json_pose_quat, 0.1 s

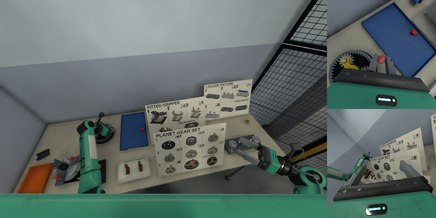R 364 -342 329, 61 79 -10, 69 -58 -43, 110. L 608 368 80, 47 -34 -81, -59 -80 0, 23. Base. Camera 131 -1 833, 67 0 -75, 0 -100 0
{"right": {"position": [0.364, -0.342, 0.329], "rotation": [0.423, -0.720, -0.172, -0.523], "gripper": 0.110}, "left": {"position": [0.608, 0.368, 0.080], "rotation": [0.094, 0.904, -0.298, 0.291], "gripper": 0.023}, "base": [0.000, 0.000, 0.000]}

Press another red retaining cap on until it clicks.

{"right": {"position": [0.364, -0.341, 0.330], "rotation": [0.423, -0.720, -0.173, -0.523]}, "left": {"position": [0.618, 0.417, 0.095], "rotation": [0.078, 0.919, -0.250, 0.294], "gripper": 0.000}}
